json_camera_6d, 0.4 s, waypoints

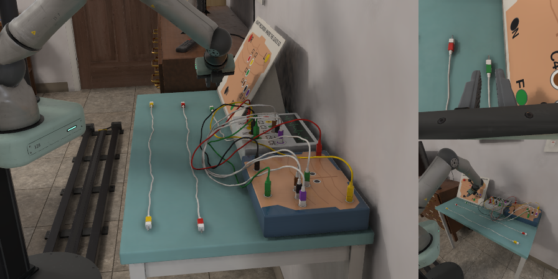R 11 -178 1564, -5 38 92, 99 -13 11, 19. Base. Camera 567, -3 -92 -39
{"arm": {"position": [0.011, -0.178, 1.564], "rotation": [-0.161, -0.915, 0.370, 0.985, -0.129, 0.110], "gripper": 0.019}, "base": [0.000, 0.000, 0.000]}

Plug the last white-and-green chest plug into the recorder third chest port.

{"arm": {"position": [0.012, -0.120, 1.603], "rotation": [-0.088, -0.955, 0.284, 0.995, -0.068, 0.078], "gripper": 0.019}, "base": [0.000, 0.000, 0.000]}
